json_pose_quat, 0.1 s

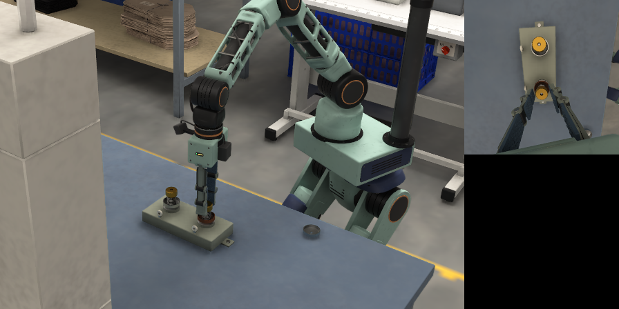R 565 127 94, 2 0 -100, -84 -54 -1, 38. Base. Camera 1388 1325 1068, -52 -69 -50, -81 58 3
{"arm": {"position": [0.565, 0.127, 0.094], "rotation": [0.004, -0.878, 0.478, -0.007], "gripper": 0.038}, "base": [0.000, 0.000, 0.000]}

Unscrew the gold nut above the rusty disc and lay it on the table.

{"arm": {"rotation": [0.006, -0.736, 0.677, -0.005]}}
